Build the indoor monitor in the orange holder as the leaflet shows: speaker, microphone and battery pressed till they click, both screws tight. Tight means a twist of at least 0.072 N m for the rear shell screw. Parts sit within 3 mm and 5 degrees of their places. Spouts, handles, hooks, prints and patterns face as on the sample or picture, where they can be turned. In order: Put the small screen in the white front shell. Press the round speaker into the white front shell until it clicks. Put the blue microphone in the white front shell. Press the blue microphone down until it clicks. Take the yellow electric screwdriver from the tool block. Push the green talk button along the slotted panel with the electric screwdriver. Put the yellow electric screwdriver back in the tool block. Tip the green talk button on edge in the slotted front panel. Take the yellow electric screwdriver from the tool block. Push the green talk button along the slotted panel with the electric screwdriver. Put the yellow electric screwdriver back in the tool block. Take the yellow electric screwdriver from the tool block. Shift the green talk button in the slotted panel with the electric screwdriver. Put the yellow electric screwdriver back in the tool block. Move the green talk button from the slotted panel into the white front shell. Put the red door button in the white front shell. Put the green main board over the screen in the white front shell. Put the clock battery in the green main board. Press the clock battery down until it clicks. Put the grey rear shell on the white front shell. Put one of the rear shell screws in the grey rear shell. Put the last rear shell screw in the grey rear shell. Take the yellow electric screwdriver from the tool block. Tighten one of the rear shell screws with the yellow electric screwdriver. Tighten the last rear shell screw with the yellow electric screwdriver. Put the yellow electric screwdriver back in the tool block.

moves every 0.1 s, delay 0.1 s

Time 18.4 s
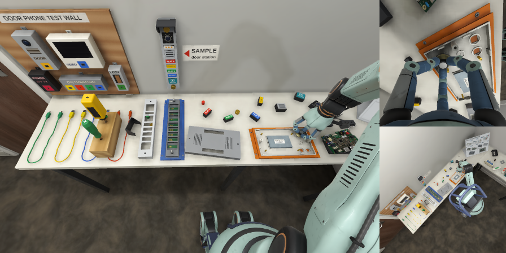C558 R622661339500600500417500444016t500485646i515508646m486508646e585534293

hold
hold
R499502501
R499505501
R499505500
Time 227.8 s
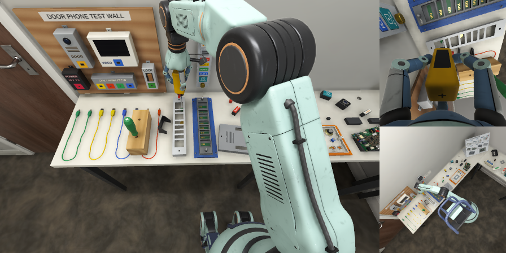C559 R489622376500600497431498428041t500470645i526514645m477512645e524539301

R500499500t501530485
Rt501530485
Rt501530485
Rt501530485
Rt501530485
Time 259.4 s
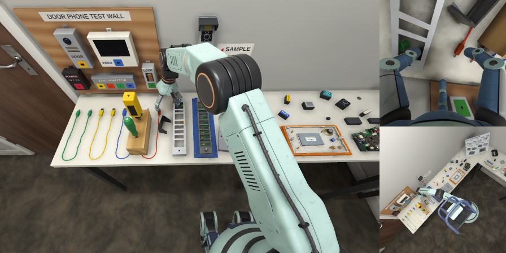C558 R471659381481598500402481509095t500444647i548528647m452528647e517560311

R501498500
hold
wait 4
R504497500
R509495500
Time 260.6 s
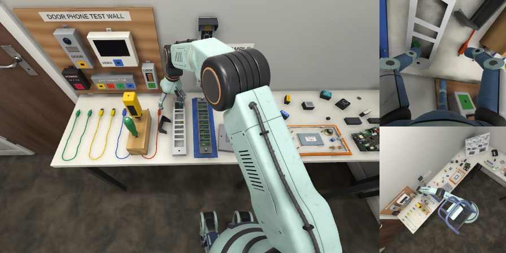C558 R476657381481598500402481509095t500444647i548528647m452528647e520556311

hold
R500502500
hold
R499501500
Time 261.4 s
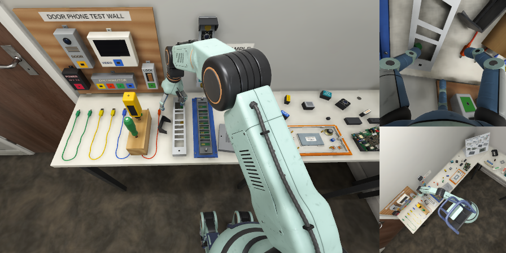C558 R476658381481598500402481509095t500444647i548528647m452528647e520556311

R498500499
R498499500
R497498500
R495497500
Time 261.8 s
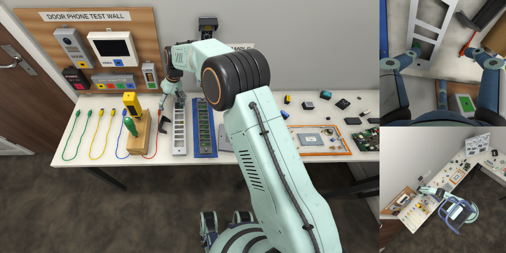C558 R475657381481598500402481509095t500444647i548528647m452528647e519556311

R494498500
R494500500
R496500500
hold
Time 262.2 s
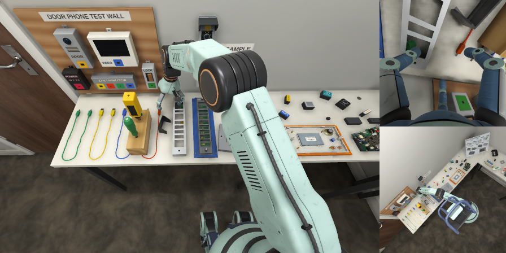C558 R473657381481598500402481509095t500444647i548528647m452528647e518557311

hold
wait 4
R504500500
R509500500
R510501501
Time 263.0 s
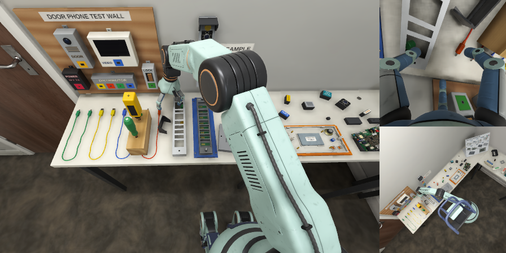C558 R474657381481598500402481509095t500444647i548528647m452528647e519557311

R507502501
R503503500
R501503500
hold
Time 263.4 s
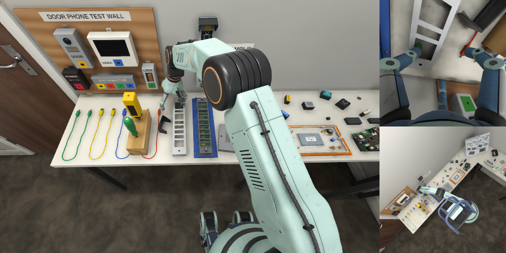C558 R477658381481598500402481509095t500444647i548528647m452528647e520556311

R500501500
R499500500
R498500500
R498500499
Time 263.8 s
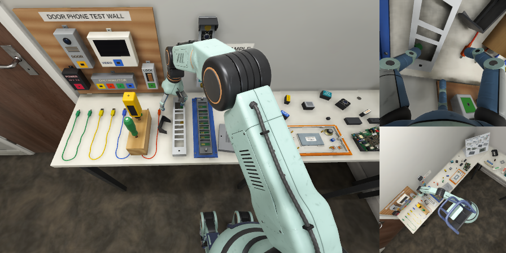C558 R476658381481598500402481509095t500444647i548528647m452528647e520557311

R498501499
R498500500
R498499500
R498499499
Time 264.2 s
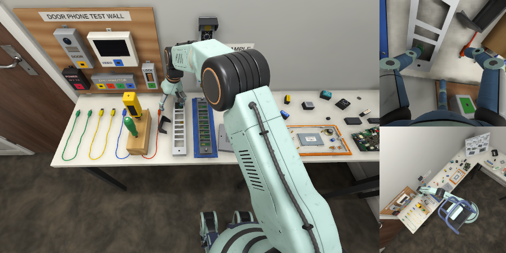C558 R476658381481598500402481509095t500444647i548528647m452528647e520557311

R498498499
R497497500
R496497501
R495498500
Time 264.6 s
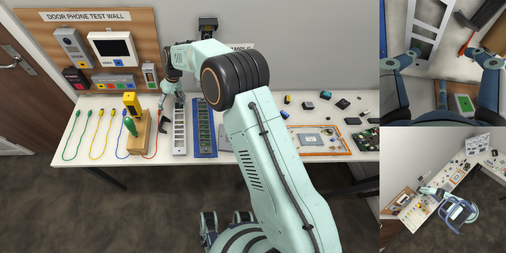C558 R474657381481598500402481509095t500444647i548528647m452528647e519557311

R495499500
hold
hold
hold
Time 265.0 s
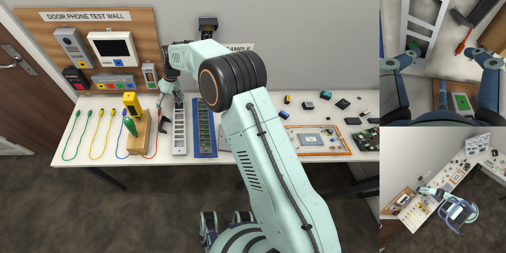C558 R473657381481598500402481509095t500444647i548528647m452528647e518557311

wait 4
R504501501
R508502502
R508503502
R504504501
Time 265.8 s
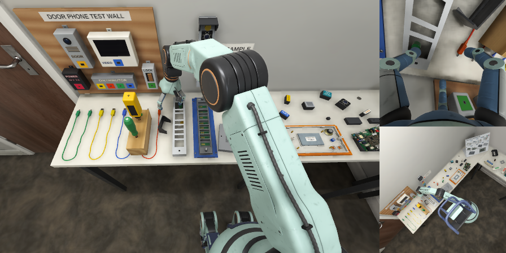C558 R475657382481598500402481509095t500444647i548528647m452528647e519557311

R501504501
R500503500
R500502500
R500502500
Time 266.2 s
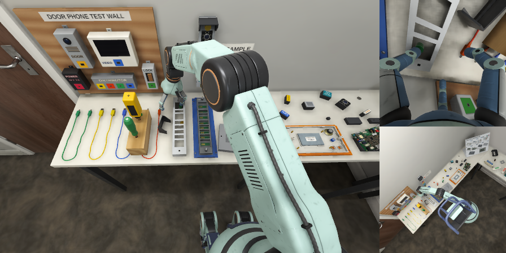C558 R476659382481598500402481509095t500444647i548528647m452528647e520558311

Rt500500499
R498501500
R498501499
R498501499
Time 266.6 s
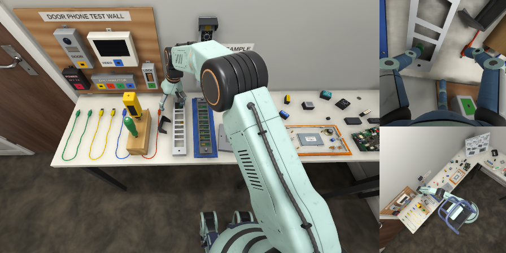C558 R475659382482598500402482509095t500444646i548528647m452528647e519558311

R498501499
hold
R498500500t500501501
R498500500
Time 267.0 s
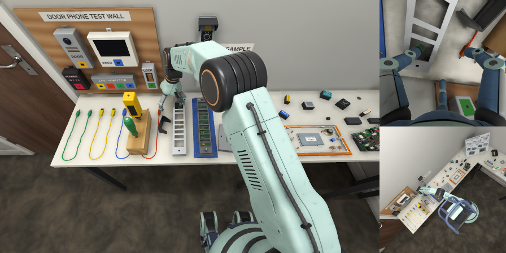C558 R475659382482598500402482509095t500444646i548528647m452528647e519558311

R498500499
R498500499
hold
hold
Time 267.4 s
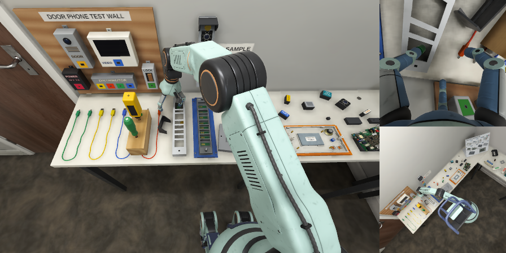C558 R474659381481598500402482509095t500445647i548528647m452528647e519558311

R500500500t500499500
R500498500
R500495500
R500493500
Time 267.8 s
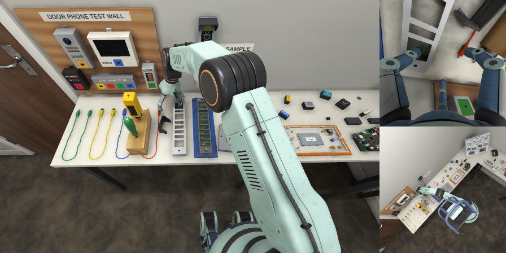C558 R474658381481598500402481509095t500444647i548528647m452528647e519557311

R500492501
R499491502
R499494502
hold
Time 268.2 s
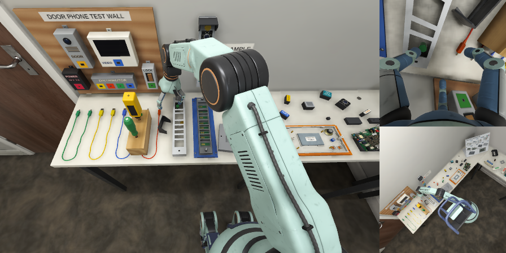C558 R474655382481598500402481509095t500444647i548528647m452528647e519556311

hold
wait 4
R496503499
R493507499
R493508499
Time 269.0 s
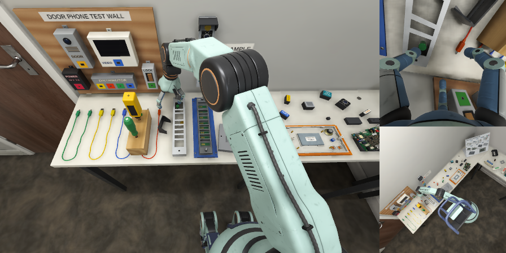C558 R472656382481598500402481509095t500444647i548528647m452528647e518558311

R495507500
R497505500
R499504500
hold
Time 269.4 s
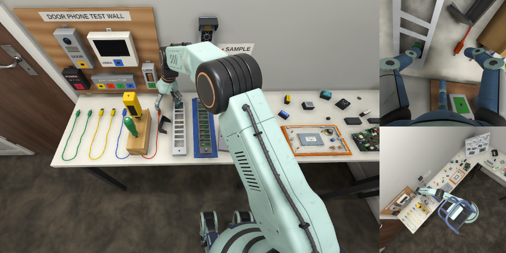C558 R471658382481598500402481509095t500444647i548528647m452528647e517559311

R500501500
R501501500
hold
R501501500
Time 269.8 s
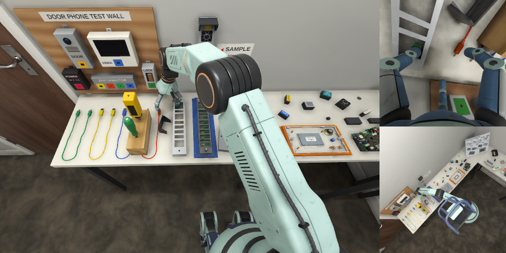C558 R471659382481598500402482509095t500444647i548528647m452528647e517559311

R501501499
hold
Rt500500499
hold
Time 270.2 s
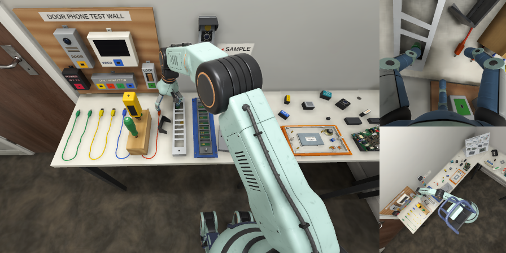C558 R471659381482598500402482509095t500444646i548528647m452528647e517559311

hold
hold
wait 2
R501500500t500499501
hold
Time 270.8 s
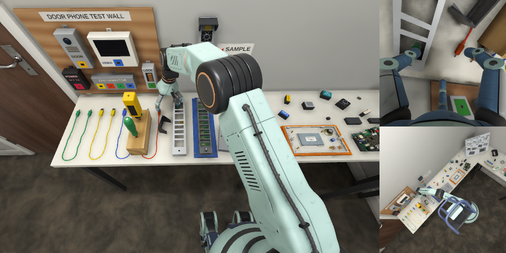C558 R471659381481598500402482509095t500444646i548528647m452528647e517559311

R502500500
hold
R501500500
R501501500
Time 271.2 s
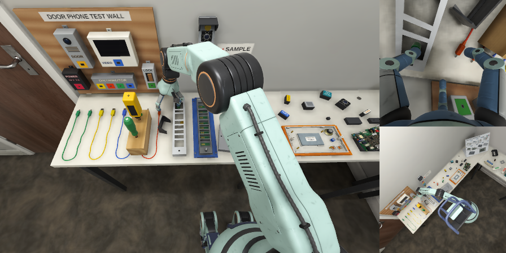C558 R472659381482598500402482509095t500444647i548528647m452528647e518559311

R502501499
hold
R501500500
hold
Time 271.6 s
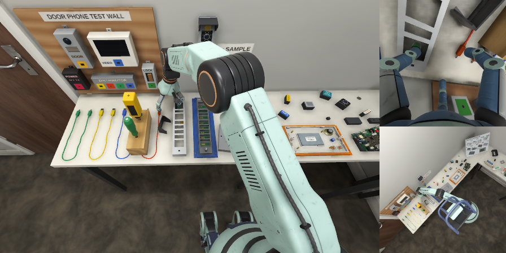C558 R473659381482598500402482509095t500444647i548528647m452528647e518558311

R501501500
Rt500501500
hold
hold
